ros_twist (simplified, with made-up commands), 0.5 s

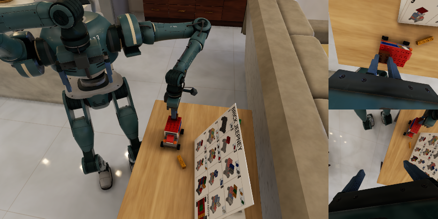R 416 15 505, 0 0 -100, 0 100 0, 110. L 289 331 137, 0 0 -100, 84 -54 0, 25. Base. Camera 1013 58 929, -68 21 -70, 32 95 -3

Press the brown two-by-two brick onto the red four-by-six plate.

right_twist: {linear: {x: 0.000, y: 0.000, z: 0.000}, angular: {x: 0.00, y: 0.00, z: 0.00}}
right_gripper: {position: 0.110}
left_twist: {linear: {x: -0.004, y: 0.005, z: -0.032}, angular: {x: 0.02, y: 0.00, z: 0.00}}
left_gripper: {position: 0.000}
cmd_vel: {linear: {x: 0.000, y: 0.000}, angular: {z: 0.000}}
